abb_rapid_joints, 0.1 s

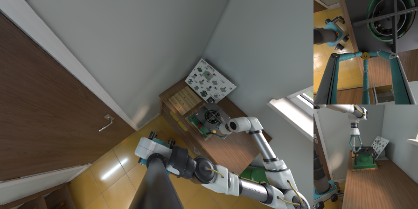R joints 74 89 -79 123 -93 86 -74, 334 -366 202, 0 0 -100, 31 -95 0, 21, tips 0 -19 199, 16 7 199, -12 7 199. Torso joints 437. Base. Camera 31 12 1137, 34 15 -93, 39 -92 -1
MoveAbsJ [73.9,89.5,-78.6,123.3,-93.1,85.8,-74.1], vmax, fine, tool0;
g_MoveTo 21.1;
Set_thumb [0.0,-18.8,198.8];
Set_index [16.1,7.5,198.7];
Set_middle [-12.4,7.0,198.5];
Set_torso [437.3];
Set_base [0.0,0.0,0.0];

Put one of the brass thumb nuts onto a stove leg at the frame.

MoveAbsJ [72.6,89.6,-77.3,123.6,-93.1,85.7,-34.8], vmax, fine, tool0;
g_MoveTo 5.9;
Set_thumb [1.0,-2.8,192.8];
Set_index [-1.9,-5.5,190.7];
Set_middle [-2.4,-3.0,193.5];
Set_base [-0.1,0.0,0.0];
